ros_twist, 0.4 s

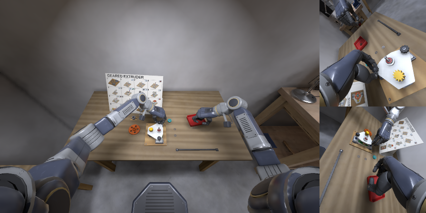R 482 -252 126, 0 0 -100, 34 94 0, 10, tips 17 29 107, 18 65 108, 6 43 74, -10 40 66, -21 39 60. L 529 2 69, 0 -1 -100, 5 100 -1, 15, tips 15 -31 124, 24 -63 127, 6 -59 125, -10 -43 56, -22 -41 51. Base. Head 0 50. Camera 113 -1 733, 64 0 -77, 0 -100 0

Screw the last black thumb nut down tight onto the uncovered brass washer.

right_twist: {linear: {x: 0.000, y: -0.001, z: 0.000}, angular: {x: 0.00, y: 0.00, z: 0.00}}
right_gripper: {position: 0.010}
right_thumb: {thumb_x: 0.000, thumb_y: 0.000, thumb_z: 0.000}
right_index: {index_x: 0.000, index_y: 0.000, index_z: 0.000}
right_middle: {middle_x: 0.000, middle_y: 0.000, middle_z: 0.000}
right_ring: {ring_x: 0.000, ring_y: 0.000, ring_z: 0.000}
right_little: {little_x: 0.000, little_y: 0.000, little_z: 0.000}
left_twist: {linear: {x: 0.000, y: 0.000, z: 0.000}, angular: {x: 0.00, y: -0.01, z: -0.17}}
left_gripper: {position: 0.000}
left_thumb: {thumb_x: 0.000, thumb_y: 0.000, thumb_z: 0.000}
left_index: {index_x: 0.000, index_y: 0.000, index_z: 0.000}
left_middle: {middle_x: 0.000, middle_y: 0.000, middle_z: 0.000}
left_ring: {ring_x: 0.000, ring_y: 0.000, ring_z: 0.000}
left_little: {little_x: 0.000, little_y: 0.000, little_z: 0.000}
cmd_vel: {linear: {x: 0.000, y: 0.000}, angular: {z: 0.000}}
head: {pan: 0.00, tilt: 0.00}
